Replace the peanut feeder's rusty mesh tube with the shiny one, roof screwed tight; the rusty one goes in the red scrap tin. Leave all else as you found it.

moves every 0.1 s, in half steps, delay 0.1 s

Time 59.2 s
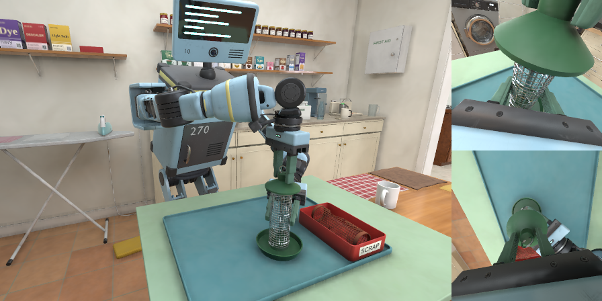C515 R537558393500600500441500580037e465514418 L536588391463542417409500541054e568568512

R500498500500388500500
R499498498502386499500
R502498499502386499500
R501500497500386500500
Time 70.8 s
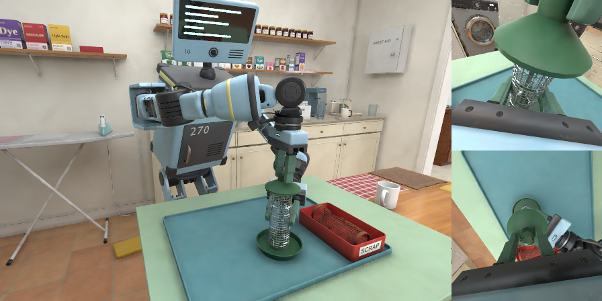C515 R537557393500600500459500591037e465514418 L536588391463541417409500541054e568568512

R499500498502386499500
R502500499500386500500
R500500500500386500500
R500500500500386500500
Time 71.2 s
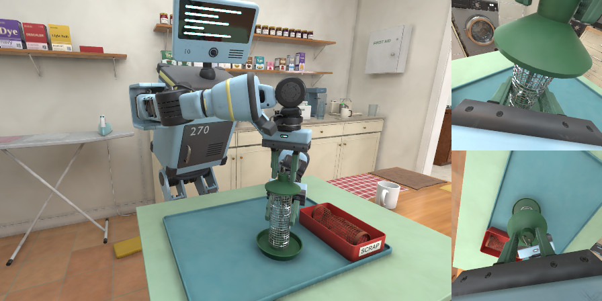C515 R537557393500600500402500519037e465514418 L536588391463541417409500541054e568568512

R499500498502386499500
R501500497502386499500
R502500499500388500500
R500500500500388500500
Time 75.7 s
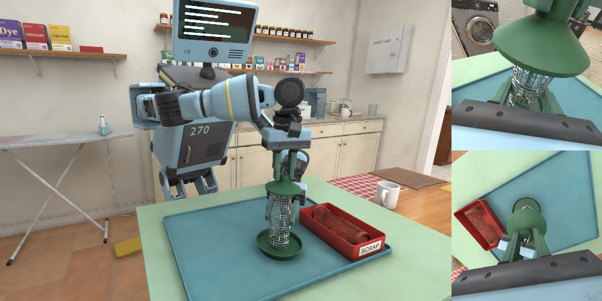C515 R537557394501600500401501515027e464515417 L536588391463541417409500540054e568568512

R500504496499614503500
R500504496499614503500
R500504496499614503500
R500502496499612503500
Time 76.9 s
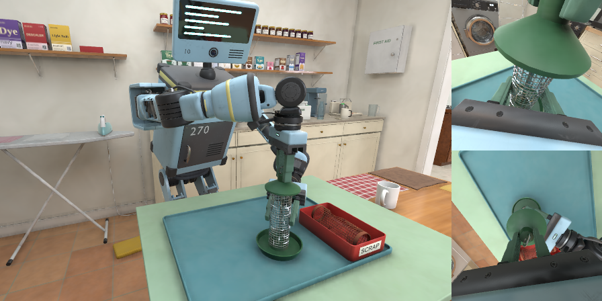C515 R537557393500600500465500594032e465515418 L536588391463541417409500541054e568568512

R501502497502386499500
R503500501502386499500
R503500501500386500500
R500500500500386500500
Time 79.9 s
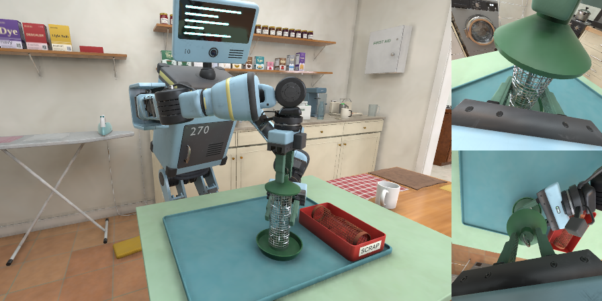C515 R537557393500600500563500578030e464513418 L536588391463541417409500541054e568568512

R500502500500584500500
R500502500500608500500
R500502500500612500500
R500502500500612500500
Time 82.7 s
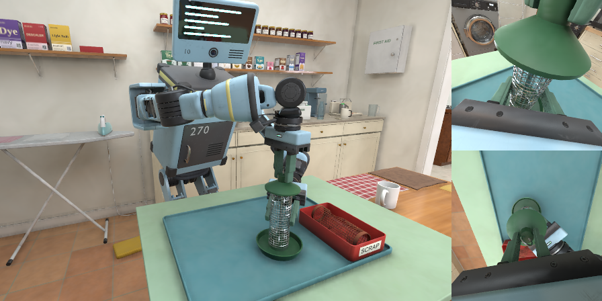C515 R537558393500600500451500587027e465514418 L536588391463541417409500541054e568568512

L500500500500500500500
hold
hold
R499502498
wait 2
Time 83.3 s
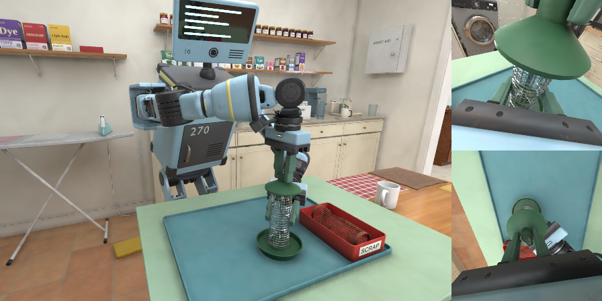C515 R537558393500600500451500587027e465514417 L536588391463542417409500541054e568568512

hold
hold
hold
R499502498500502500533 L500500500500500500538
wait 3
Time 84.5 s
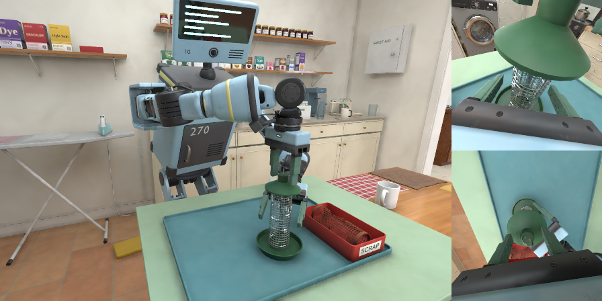C515 R537557393500600500452500588060e465513418 L536588391463542417409500541092e568568512

R499424503 L508498521501498497500
R483418515500490500500 L516490537
R456432538500474500500e444460479 L524476555
R439454551500464500500e420456471 L530464568
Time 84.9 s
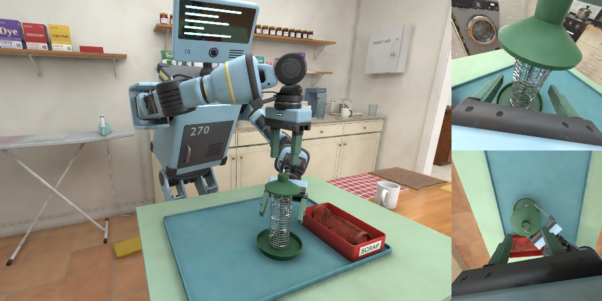C515 R534541396500600500446500584060e460505417 L539587396464542417408501540092e573570519

R438468554500464500500e423462476 L531448574
R448482547501470502500e441470485 L533442573
R463488533503478501500e455478491 L530440563
R477494521503486501500e473486496 L524448551
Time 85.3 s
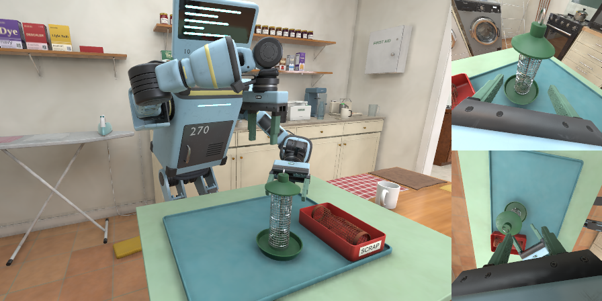C515 R522535406500600499428501569060e446498413 L545575412464542417408501540092e584569531

L515460535
L508474521500502500500
R500502500
L503496501
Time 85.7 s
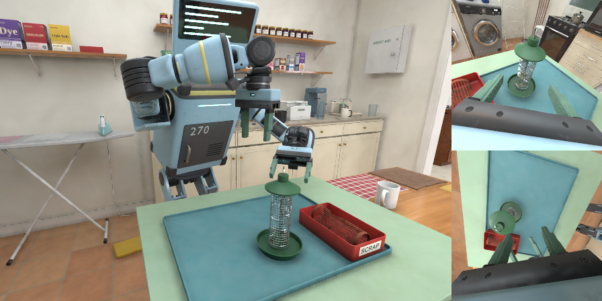C515 R520534408500600500425500566060e445497413 L548568419464542417409500540092e588567535

hold
hold
hold
hold
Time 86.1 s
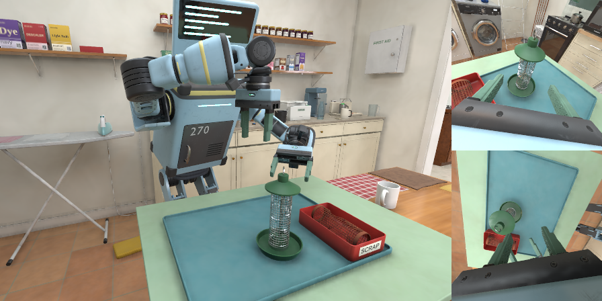C515 R520534408500600500425500566060e445497413 L548568419463542417409500541092e588567535

hold
hold
hold
hold
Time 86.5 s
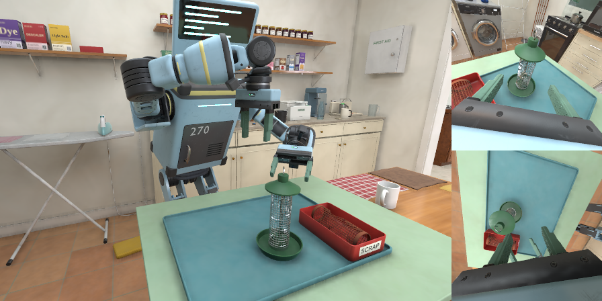C515 R520534408500600500425500566060e445497413 L548568419463542417409500541092e588567535

hold
hold
hold
hold
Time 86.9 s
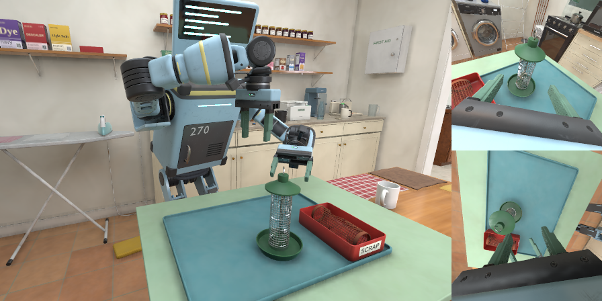C515 R520534408500600500425500566060e445497413 L548568419463542417409500541092e588567535

done
